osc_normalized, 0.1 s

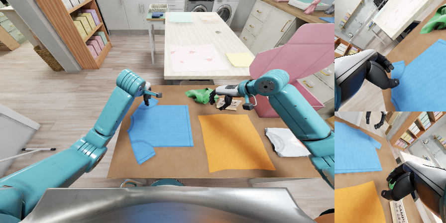R 480 -243 939, 0 0 -100, 76 64 0, 32, tips 15 22 124, 21 69 125, 4 70 125. L 517 98 935, 0 0 -100, -100 0 0, 32, tips 15 -22 124, 21 -69 125, 4 -70 125. Base. Head 0 54. Camera 137 0 1364, 58 0 -81, 0 -100 0

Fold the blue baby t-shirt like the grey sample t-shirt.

[0.039, 0.064, -0.016, 0.004, 0.008, 0.095, 0.42, 0.000, 0.012, -0.001, 0.000, -0.019, -0.001, 0.000, -0.008, -0.001, 0.055, 0.011, -0.020, 0.000, 0.000, 0.000, 0.42, 0.000, -0.012, -0.001, 0.000, 0.019, -0.001, 0.000, 0.000, 0.000, 0.000, 0.000, 0.000, 0.000, 0.000]
